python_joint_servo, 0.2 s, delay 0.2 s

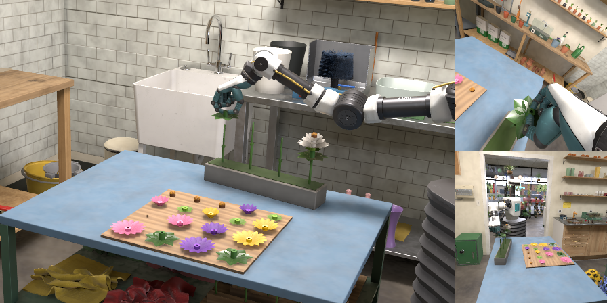R joints 62 46 51 24 -79 14, 548 -665 1123, 12 12 -99, 74 -67 0, 3, tips 18 33 106, 18 59 108, 6 44 67, -10 41 59, -21 41 54. Torso joints 391. Base. Camera 1263 1306 1702, -33 -89 -32, -94 33 6
arm.servo_j([1.089, 0.796, 0.882, 0.410, -1.385, 0.251])
arm.gripper.move(0.003)
arm.move_thumb(0.018, 0.033, 0.106)
arm.move_index(0.018, 0.059, 0.108)
arm.move_middle(0.006, 0.044, 0.067)
arm.move_ring(-0.010, 0.041, 0.059)
arm.move_little(-0.021, 0.041, 0.054)
torso.move(0.391)
base.move(0.000, 0.000, 0.000)

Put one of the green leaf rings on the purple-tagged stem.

arm.servo_j([1.053, 0.792, 0.885, 0.421, -1.356, 0.263])
arm.gripper.move(0.000)
arm.move_thumb(0.017, 0.033, 0.106)
arm.move_index(0.019, 0.054, 0.106)
arm.move_little(-0.021, 0.040, 0.054)
